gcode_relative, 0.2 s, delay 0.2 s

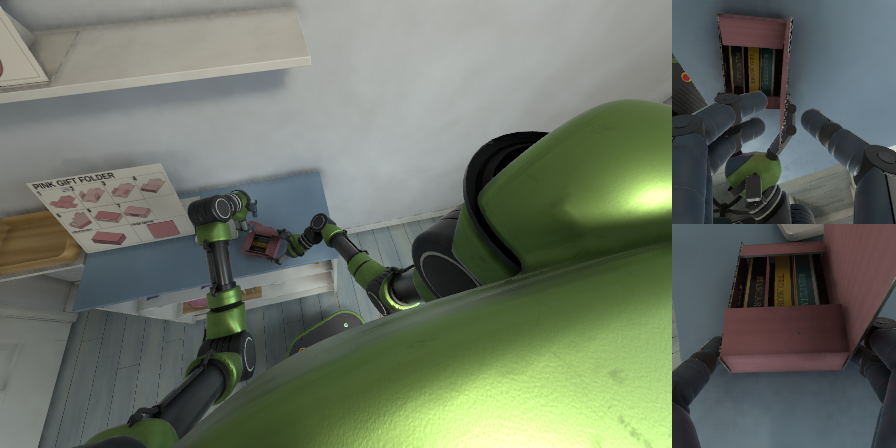R 511 0 21, 56 64 -53, 76 -65 3, 86, tips 0 -52 145, 12 52 146, -12 52 147. L 570 20 171, 8 -7 -99, 72 -68 11, 27, tips 0 22 145, 12 -21 146, -12 -22 146. Base. Camera 88 -33 893, 40 -23 -89, -51 -86 0

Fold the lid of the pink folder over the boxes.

T1 G91 G1 X0.0 Y0.0 Z0.0 A0.0 B0.0 C0.0 S71.3
T2 G91 G1 X-0.6 Y0.1 Z-4.6 A0.0 B0.0 C0.0 S13.6
T2 M100 (thumb) 0.0 -3.4 0.1
T2 M100 (index) 0.0 1.6 0.0
T2 M100 (middle) 0.0 1.5 0.0
